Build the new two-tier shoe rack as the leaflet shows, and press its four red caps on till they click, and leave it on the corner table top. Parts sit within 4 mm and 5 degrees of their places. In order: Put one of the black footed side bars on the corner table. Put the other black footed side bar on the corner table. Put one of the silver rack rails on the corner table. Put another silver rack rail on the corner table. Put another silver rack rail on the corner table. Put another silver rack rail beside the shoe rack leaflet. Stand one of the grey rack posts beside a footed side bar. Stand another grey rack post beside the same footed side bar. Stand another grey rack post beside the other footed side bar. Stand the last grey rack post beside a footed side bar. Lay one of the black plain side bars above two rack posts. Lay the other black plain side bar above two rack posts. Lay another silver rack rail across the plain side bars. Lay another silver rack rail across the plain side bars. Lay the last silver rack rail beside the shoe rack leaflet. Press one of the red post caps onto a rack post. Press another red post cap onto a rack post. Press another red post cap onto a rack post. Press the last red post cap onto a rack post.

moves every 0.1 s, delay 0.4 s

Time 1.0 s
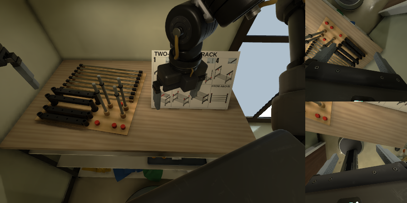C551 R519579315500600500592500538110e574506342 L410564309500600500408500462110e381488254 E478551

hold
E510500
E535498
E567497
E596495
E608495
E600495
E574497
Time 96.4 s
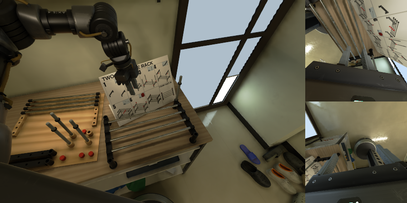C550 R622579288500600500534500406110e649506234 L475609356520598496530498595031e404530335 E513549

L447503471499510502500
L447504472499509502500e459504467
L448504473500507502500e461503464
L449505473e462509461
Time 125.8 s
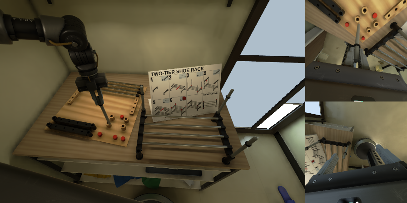C550 R621580288500600500534500406110e649506234 L445615344508596474596500529012e393526328 E513549

L537488466
L538489465
L538489464
L537490465
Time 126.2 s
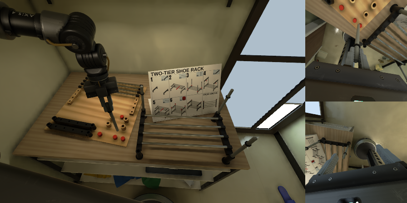C550 R621580288500600500534500406110e649506234 L460609330508596474596500529012e399521330 E513549

L535492467
L528496474e528494506
L518500483e520497504
L508501492e509499502
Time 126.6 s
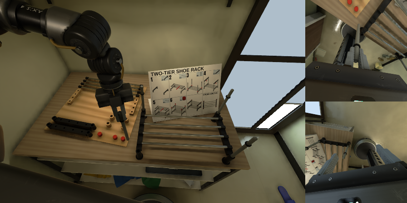C550 R621580288500600500534500406110e649506234 L476604316507596474596500529012e411518334 E513549

L502501498
hold
hold
hold
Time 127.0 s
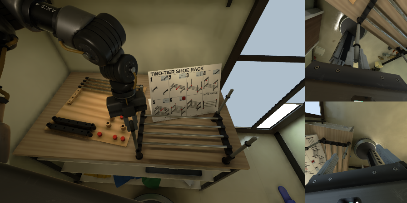C550 R621580288500600500534500406110e648506234 L484604308508596473596500529012e420516336 E513549

L501505500
L501511500
L500514500
L500514500500500499500
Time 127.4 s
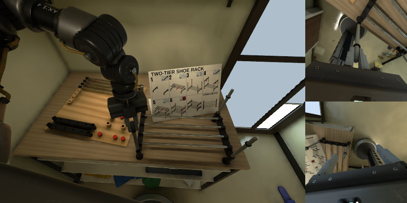C550 R621580288500600500534500406110e649506234 L485604308508596473596500529012e421516336 E513549

L500511500
L499509500
L500509500
L500510500
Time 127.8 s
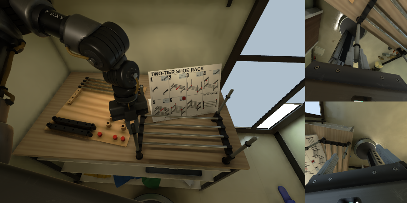C550 R621580288500600500534500406110e649506234 L485609308508596473596500529012e422521338 E513549

L500512500
L500514500
L500515500
L500513500
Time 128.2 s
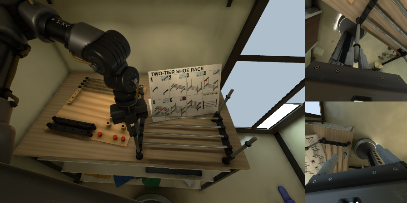C550 R621580288500600500534500406110e649506234 L485613308508596473596500528012e422524339 E513549

L500509500
L500506500
hold
hold
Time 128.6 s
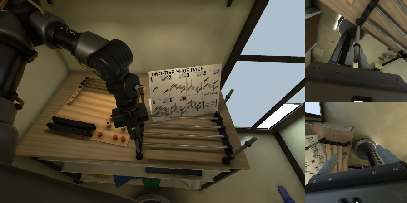C550 R621580288500600500534500406110e649506234 L485619308508596473596500529012e423529340 E513549

hold
L500500499500500500519
hold
hold
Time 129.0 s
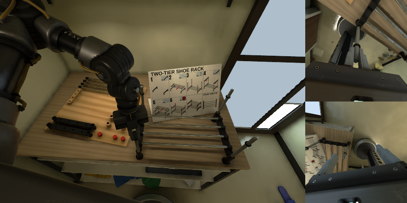C550 R621580288500600500534500406110e649506234 L485621308508596473596500529012e424530341 E513549

hold
hold
hold
hold
hold
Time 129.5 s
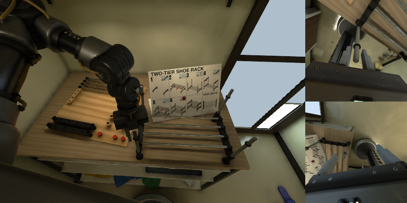C550 R621580288500600500534500406110e649506234 L485621308508596473596500529031e424530341 E513549

hold
L499492500
L499483500e497483495
L500472500
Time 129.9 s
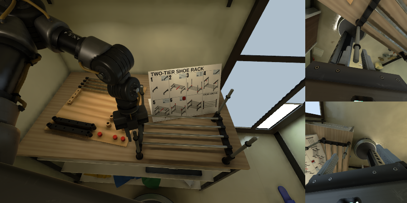C550 R621580288500600500534500406110e649506234 L485621308508596473596500529031e424530341 E513549

L498467501500499500504
L486474509501496502500
L472486517502492503500
L459499522503488504500
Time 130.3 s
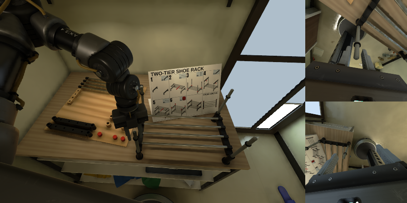C550 R621580288500600500534500406110e649506233 L485617308508596473596500529031e423527340 E513549

L451508523504486504500e456503486
L448517521504486505500e457509486
L449522519505485505500e460515486
L452526517505485505500e463520487
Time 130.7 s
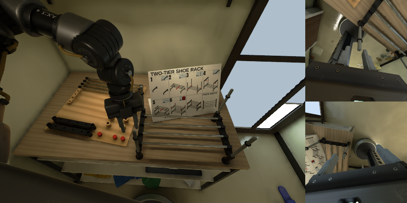C550 R621580288500600500534500406110e648506234 L479607311508597475594501534035e415519336 E513549

L452528516505486505500e466521486
L452529516504486505500e466521484
L451530516505485505500e470521483
L452530515505485505500
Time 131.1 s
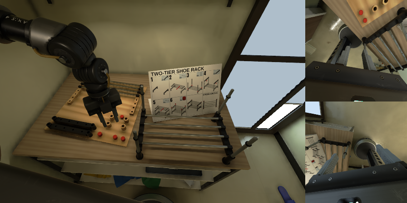C550 R622579288500600500534500406110e649506234 L456614321506598483583504556035e393525328 E513549

L452530515505486505500
L452530515505486505500
L453530515505485506500
L453531516505485506500
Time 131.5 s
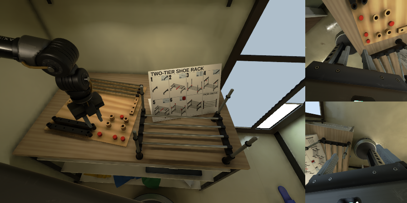C550 R621580288500600500534500406110e649506234 L436627327502599490569506572035e379534321 E513549

L453532516505486505500
L453532515505486505500e483523483
L453532515505485505500e485524484
L454532515505485505500e490520487
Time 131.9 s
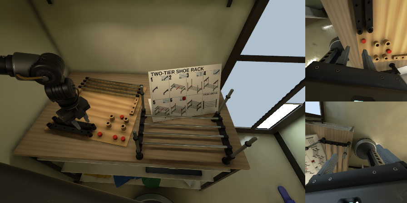C550 R621580288500600500534500406110e649506234 L416640334496600496552505585035e369543313 E513549

L458531514505487505500
L469524511504491503500
L481517507502495502500
L491509504
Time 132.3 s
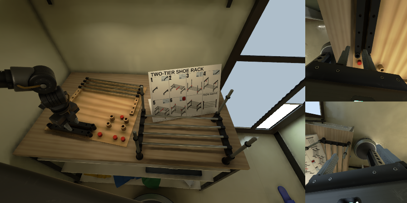C550 R622579288500600500534500406110e649506234 L396653340490599501532503595035e363552307 E513549

L498503502
hold
hold
L500500500
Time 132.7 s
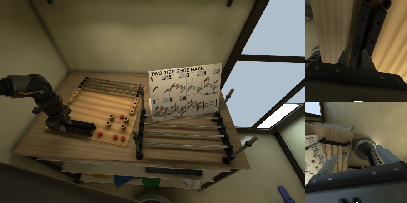C550 R622579288500600500534500406110e649506233 L385661343486599503521500598035e363555306 E513549

L500506500
L500516499
L501522500
L501522500e504515503
L500515500
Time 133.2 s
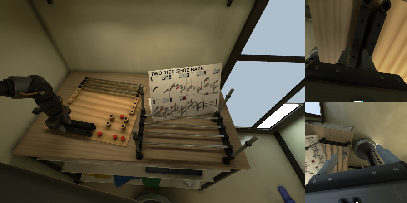C550 R621579288500600500534500406110e649506234 L384662344485599503521500598035e363555306 E513549

L499508499
L500501500
hold
L500499500500499500464
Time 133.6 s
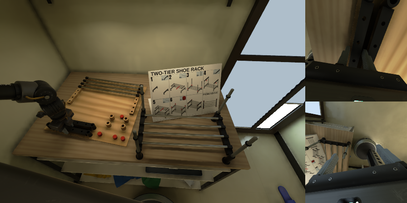C550 R621579288500600500534500406110e649506234 L384671343485599503521500598035e365561308 E513549

L500500500
hold
hold
hold
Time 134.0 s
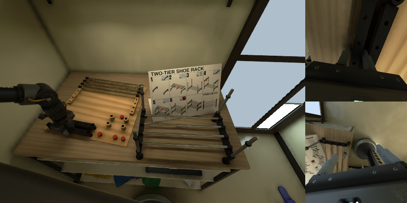C550 R621579288500600500534500406110e649506234 L384672344485599503521500598035e365561308 E513549

hold
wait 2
L500494500
L502487499500501500500
L512479497500506500500
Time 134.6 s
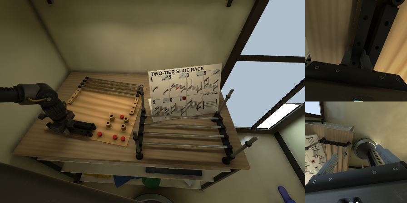C550 R621579288500600500534500406110e649506234 L384672344485599503520500598025e365561308 E513549

L523472495500512500500
L533464494500516500500
L538460495500518500500
L541459496500520500500
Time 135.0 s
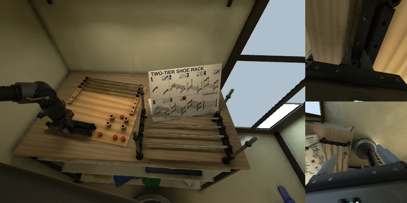C550 R622579288500600500534500406110e649506234 L386667343485599504524500597025e364559306 E513549

Re500500501 L543460497499520500500e514481518
L545462497499520500500e520477522
L546463498499520500500e525471526
L547464498499520500500e530467527
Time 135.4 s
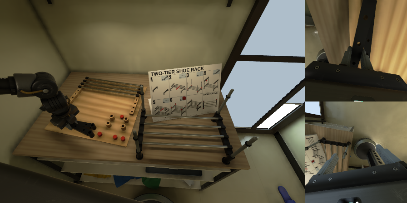C550 R621579288500600500534500406110e649506234 L401651341487599508547499588025e365553308 E513549

L548464499500519500500e536464527
L549466499500519500500e537468525
L549468499500520500500e540466522
L550469499499520500500e543462519
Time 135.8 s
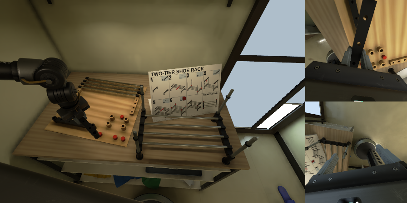C550 R621580288500600500534500406110e649506234 L420636340490599511571500571025e375542318 E513549

L550470499499519500500e544466516
L552471500500519500500e544472514
L552473500500520500500e543477511
L553474500500520500500e544477508
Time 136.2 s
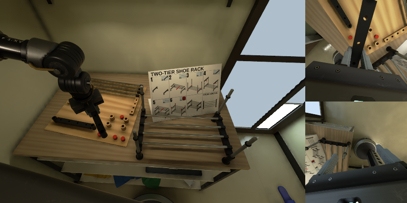C550 R621580288500600500534500406110e649506234 L440622340493599514588500548025e391527328 E513549

L554476500500519499500e543480506
L553479500500519499500e542483504
L551482500500518500500
L540490501500512500500
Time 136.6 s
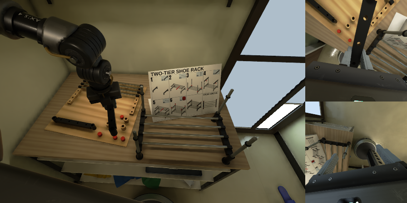C550 R621580288500600500534500406110e649506234 L462610340496599515598500521025e410516333 E513549

L527496501500506499500
L512500500500503499500
L503500500
hold
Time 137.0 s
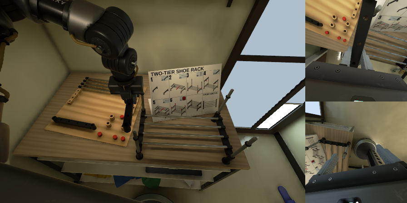C550 R621580288500600500534500406110e648506234 L483603340500599515600501497025e427511335 E513549

hold
hold
L500505500
L500510500
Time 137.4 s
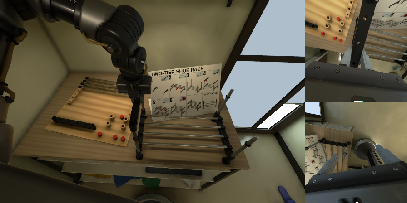C550 R621580288500600500534500406110e649506234 L486603340501599515600500494025e430511335 E513549

L500511500
L499510500
L499510500
L500510500
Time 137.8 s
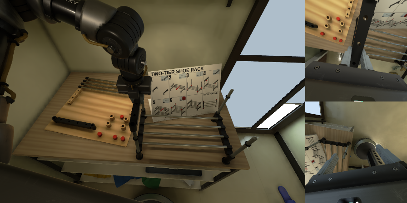C550 R621580288500600500534500406110e648506234 L486605340501599515600500494025e430511335 E513549

L500512500
L500514500
L500516500
L500517500
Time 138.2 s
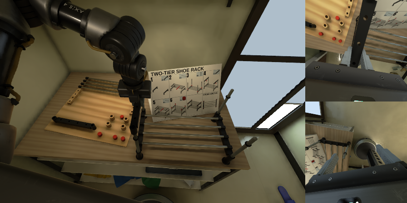C550 R621580288500600500534500406110e649506234 L486609340501599515600500494025e431515337 E513549

L499516499
L499513499e504507502
L500509500
L501505500
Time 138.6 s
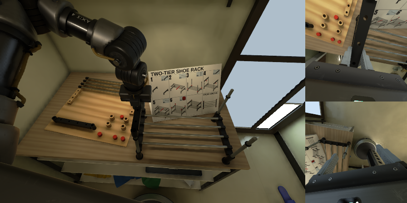C550 R621580288500600500534500406110e649506234 L486617340501599515600500494025e432521339 E513549

L500503500
hold
hold
L500500500500499500517
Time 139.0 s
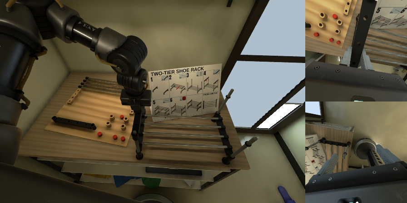C550 R621580288500600500534500406110e649506234 L486621340501599515600500494025e433523340 E513549

hold
hold
hold
hold
hold
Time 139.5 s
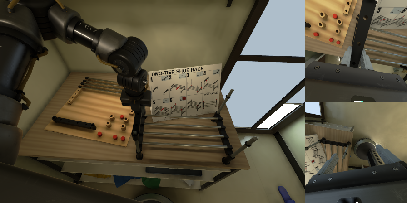C550 R621580288500600500534500406110e649506234 L486621340501599515600500495026e434524340 E513549

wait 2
L499495500
L499489500
L500481499
L498476499
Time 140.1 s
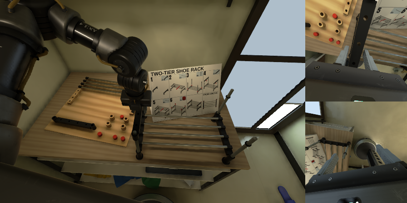C550 R621580288500600500534500406110e649506234 L486621340501599515600500495042e434524340 E513549

L484479501500495500500
L467486504499488499500
L453492506498483499500e454496490
L446497506498481499500e449499488
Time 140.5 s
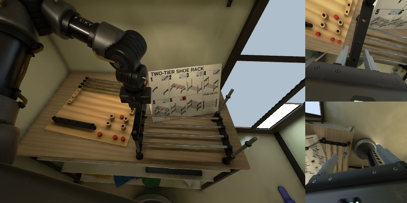C550 R621580288500600500534500406110e649506234 L486614340501599515600500495042e432518338 E513549

L444504506498481499500e447506487
L446511506498481499500e448515487
L448518507498480499500e452519486
L450523507498480499500e456522485
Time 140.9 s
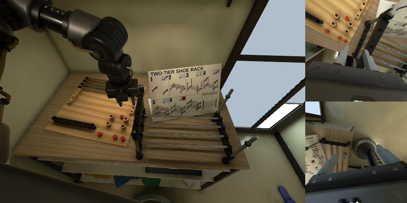C550 R621580288500600500534500406110e648506234 L472610342499599514599499513042e419516336 E513549

L452526507498481499500e459522484
L453528507498481499500
L454529507499481499500
L455531507499481499500
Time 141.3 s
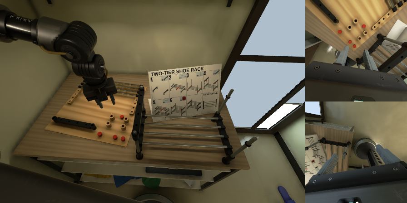C550 R621580288500600500534500406110e649506234 L447617345498599510590497544042e393524328 E513549

L455532507498480499500
L455533508498480499500
L456532508499481499500e477525482
L457533507499481499500
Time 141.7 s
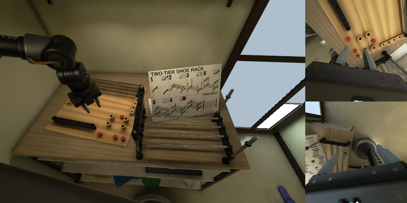C550 R622579288500600500534500406110e649506234 L430627347498600507576497564042e382532323 E513549

L457534507499480499500e484525485
L457535507499480499500e487525487
L459534507499481498500
L463532506499483498500
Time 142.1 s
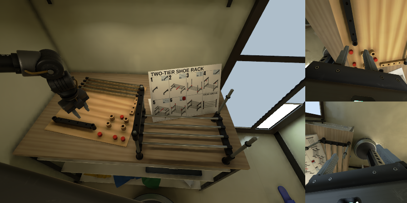C550 R621580288500600500534500406110e649507234 L409644351498600503552498585042e370545314 E513549

L472527505499488499500
L482520503500493500500
L493509502
L498502501
